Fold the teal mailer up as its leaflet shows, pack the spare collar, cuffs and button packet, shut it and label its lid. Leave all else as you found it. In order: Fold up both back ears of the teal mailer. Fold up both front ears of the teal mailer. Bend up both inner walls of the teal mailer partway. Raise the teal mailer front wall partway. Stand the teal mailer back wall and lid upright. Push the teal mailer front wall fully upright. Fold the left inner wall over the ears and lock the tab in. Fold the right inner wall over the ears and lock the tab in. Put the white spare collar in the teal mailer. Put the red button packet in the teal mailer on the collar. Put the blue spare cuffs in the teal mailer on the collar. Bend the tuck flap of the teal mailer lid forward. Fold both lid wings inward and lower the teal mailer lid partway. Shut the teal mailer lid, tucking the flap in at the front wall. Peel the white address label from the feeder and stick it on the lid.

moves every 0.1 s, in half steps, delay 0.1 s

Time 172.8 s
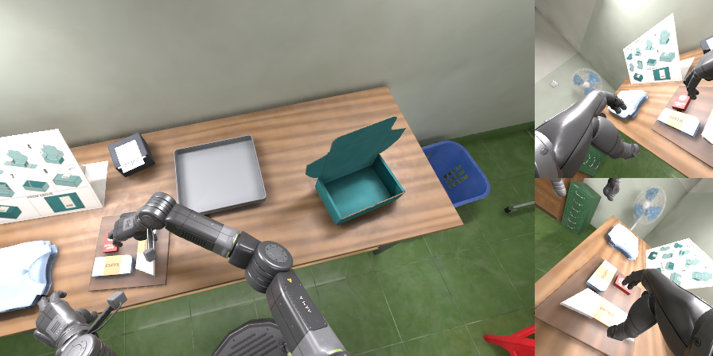C564 R397705298486599498402486489083t515498624i523596625m506596626r490540566l479539560e497675274 L381680253468593518584537459070t515496625i523411625m506411625r490460566l479461559e356643185

R500558500502500483500
R499570498501500481500
R501558497502500487500e482494492
R501546497502500492500e487488498
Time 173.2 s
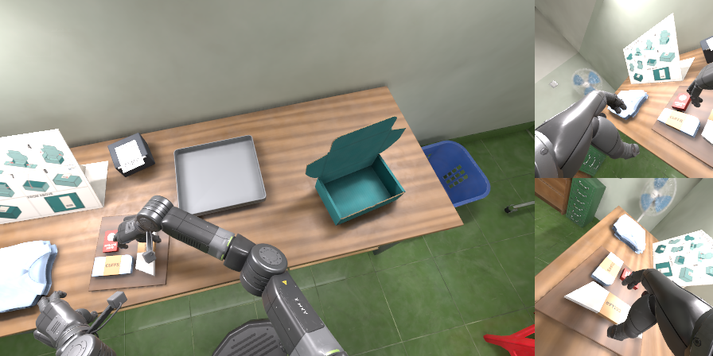C564 R397715298496600499401496489083t515498624i523596625m506596626r490540566l479539560e492675272 L381680253468593518584537459070t515496625i523411625m506411625r490460566l479461559e356643185

R503536501502500495500e491488500
R503522501e493494499
R502508499
R502498499502500499500
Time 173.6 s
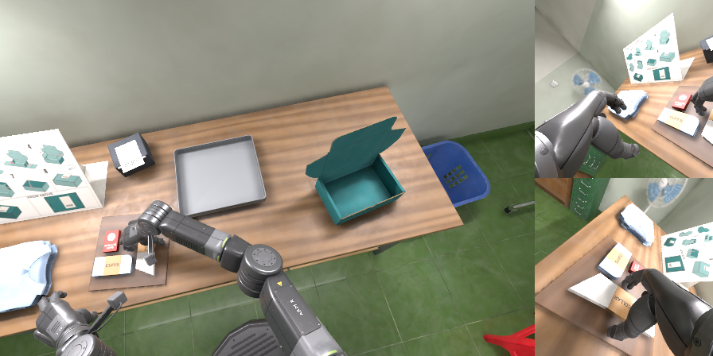C564 R397722299500600500401500489083t515498624i523596625m506596626r490540566l479539560e491673272 L381680253468593518584537459070t515496625i523411625m506411625r490460566l479461559e356643185

Rt500505500i500497500m500498500
Rt500507500i500495500m500495500
Rt500507500i500495500
Rt500507500i500495500m500495500
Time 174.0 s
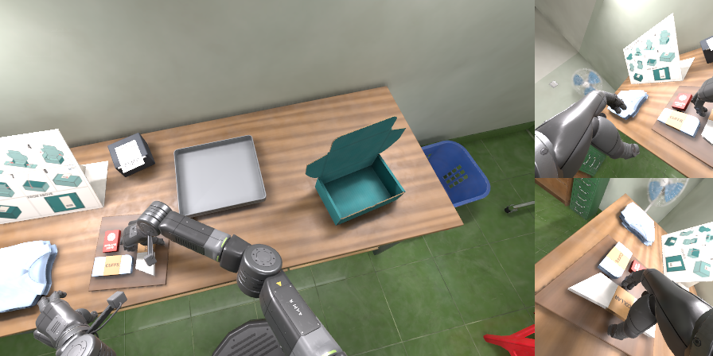C564 R397722299501600500401501489075t515503624i523592625m506593626r490540566l479539560e491673272 L381680253468593518583537459070t515496625i523411625m506411625r490460566l479461559e356643185

Rt500506500i500495500m500495500
Rt500506500i500495500m500495500
Rt500505500i500495500m500495500
Rt500505500i500495500m500495500
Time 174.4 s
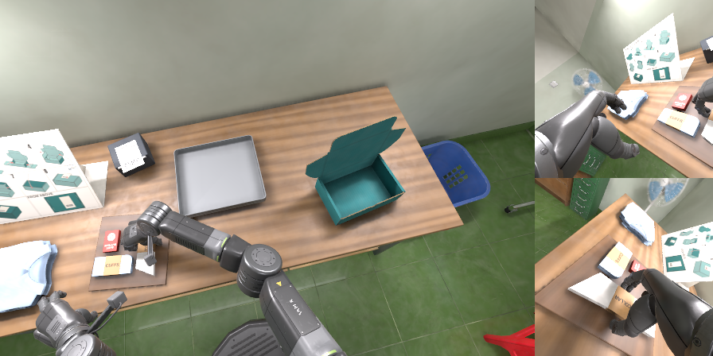C564 R397722299501600500401501489062t515510624i523586625m506587626r490540566l479539560e491673272 L381680253468593518584537459070t515496625i523411625m506411625r490460566l479461559e356643185

Rt500504500i500495500m500495500
Rt500504500i500495500m500495500
Rt500504500i500495500m500495500
Rt500504500i500495500m500495500
